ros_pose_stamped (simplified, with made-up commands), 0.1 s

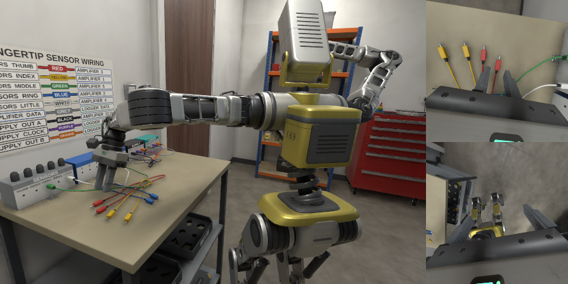R 290 -180 352, 0 0 -100, 0 -100 0, 110. L 71 637 58, -28 24 -93, 65 76 0, 30. Base. Camera -596 425 388, 94 -20 -27, -20 -98 4
right_pose: {position: {x: 0.2902, y: -0.1801, z: 0.3518}, orientation: {x: -1.000, y: 0.001, z: 0.000, w: 0.001}}
right_gripper: {position: 0.1100}
left_pose: {position: {x: 0.0707, y: 0.6369, z: 0.0579}, orientation: {x: -0.338, y: -0.922, z: -0.064, w: 0.177}}
left_gripper: {position: 0.0298}
base: {forward: 0.0000, left: 0.0000, turn_left: 0.000}

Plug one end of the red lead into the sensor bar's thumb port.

right_pose: {position: {x: 0.2902, y: -0.1800, z: 0.3517}, orientation: {x: -1.000, y: 0.001, z: 0.000, w: 0.001}}
left_pose: {position: {x: 0.0697, y: 0.6389, z: 0.0499}, orientation: {x: -0.339, y: -0.922, z: -0.064, w: 0.177}}
left_gripper: {position: 0.0268}
